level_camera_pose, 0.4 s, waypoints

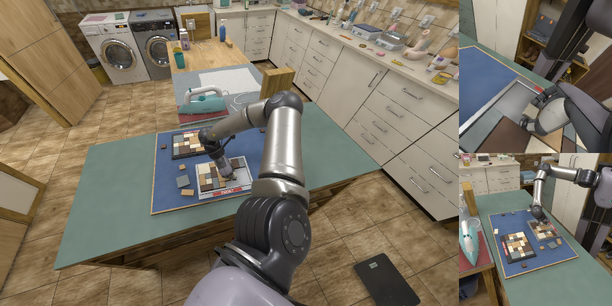R 19 598 350, 39 91 15, 21 6 -97, 21, tips 13 15 104, 12 60 105, 5 38 53, -8 36 47. Base. Head -57 52. Camera 633, 0 79 61, 100 0 0
R505650338539591515521506403021t500500500i500500500m500500500r500500500 B500500500 E500500

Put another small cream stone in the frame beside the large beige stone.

R504648340535589527521521404019t500501500i500501500m500499508r500498507
